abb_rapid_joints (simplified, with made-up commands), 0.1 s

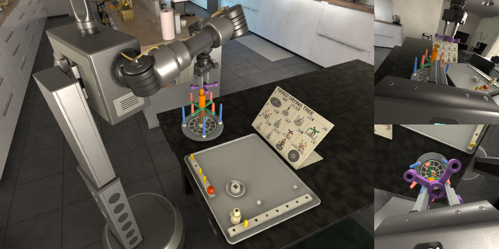R joints 104 12 -112 98 -70 11 76, 516 -104 1139, 0 -1 -100, -99 -16 0, 39. L joints -28 24 -17 129 -15 -2 13, 357 114 1089, 74 -67 0, -67 -74 0, 0. Torso joints 935. Base. Camera -272 -827 1753, 52 57 -64, 71 -70 -5
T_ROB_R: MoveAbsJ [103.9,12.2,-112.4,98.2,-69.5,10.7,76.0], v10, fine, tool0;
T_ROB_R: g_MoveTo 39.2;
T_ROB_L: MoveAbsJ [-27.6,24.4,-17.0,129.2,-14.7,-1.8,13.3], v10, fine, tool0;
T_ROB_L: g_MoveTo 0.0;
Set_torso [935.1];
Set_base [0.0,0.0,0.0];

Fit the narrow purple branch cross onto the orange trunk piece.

T_ROB_R: MoveAbsJ [104.0,5.9,-114.1,88.7,-68.1,14.0,78.3], v400, fine, tool0;
T_ROB_R: g_MoveTo 1.0;
T_ROB_L: MoveAbsJ [-27.5,24.3,-17.0,129.1,-14.8,-1.7,13.3], v10, fine, tool0;
T_ROB_L: g_MoveTo 0.4;
